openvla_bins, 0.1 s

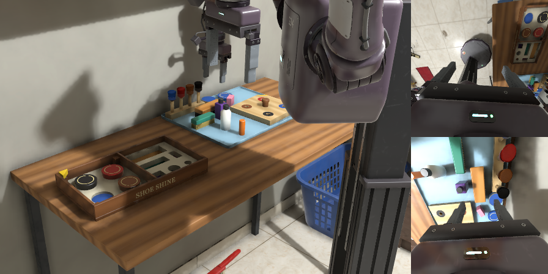R 30 -211 1766, -1 90 45, -73 -32 61, 66. L 48 -135 983, -1 90 45, -56 -37 74, 110. Base. Camera 734, 1 -90 -44

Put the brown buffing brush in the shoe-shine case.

128 131 130 128 128 128 153 128 128 128 128 128 128 255 128 128 128
